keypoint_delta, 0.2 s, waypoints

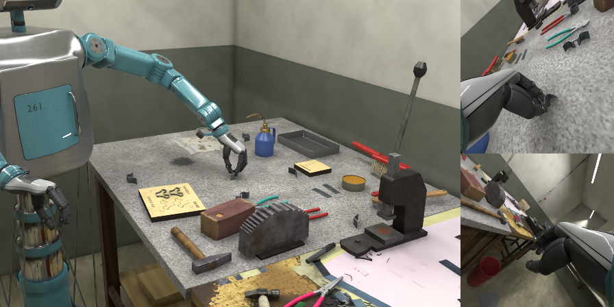R -401 574 1046, 40 88 -25, 83 -46 -31, 24, tips 15 27 125, 24 67 125, 7 66 125. L 27 689 1663, 0 100 0, -94 0 33, 6, tips 15 -33 125, 24 -55 126, 7 -54 125. Base. Camera 717, 1 35 94, 100 -2 0

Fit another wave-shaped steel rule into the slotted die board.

R500500500504498499496502501t500500500i500500500m500499500 L500500500506500498494500502t501491498i499503498m499503499 B500500500
